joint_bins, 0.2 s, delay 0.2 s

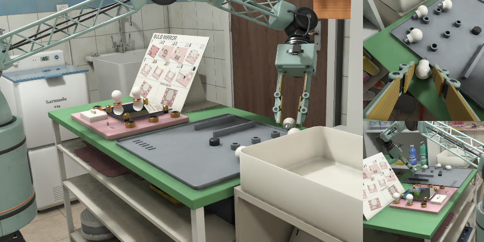R joints 27 67 47 -33 87 -53, 808 -596 37, -51 -35 -79, -57 82 0, 48. Torso joints 51. Base. Camera -170 -1557 430, 50 82 -27, 84 -54 -7

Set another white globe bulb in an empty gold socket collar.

128 128 128 128 128 128 47 128 128 128 128
